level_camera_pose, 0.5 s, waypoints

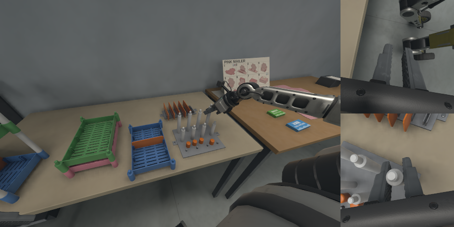R 196 354 485, -49 77 41, 65 0 76, 17. L -294 314 40, 55 82 15, 26 0 -97, 16. Base. Head -30 37. Camera 470, 0 61 80, 100 0 0
R549588371451577541565500576017 L427579260555582515526500403016 B500500500 E500500

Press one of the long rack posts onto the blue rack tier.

R535578377451577541564500576000 L426579260
